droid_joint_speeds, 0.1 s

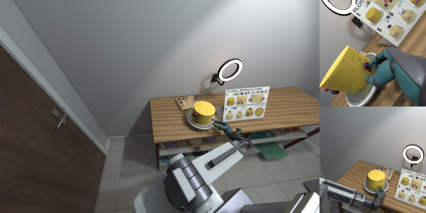R joints 91 70 55 78 -75 -12, 267 -514 939, 88 44 -18, 40 -89 -24, 28, tips 16 26 122, 24 69 123, 6 69 123, -9 31 78, -19 32 70. Torso joints 673. Base. Camera 24 131 1655, 62 -33 -71, -47 -88 0

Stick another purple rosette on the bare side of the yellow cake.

[-0.03, 0.00, -0.004, 0.01, 0.03, 0.00, 0.70, 0.000, 0.000, 0.000, 0.000, 0.000, 0.000, 0.000, 0.000, 0.000, 0.000, 0.000, 0.000, 0.000, 0.000, 0.000, 0.000, 0.000, 0.000, 0.00]
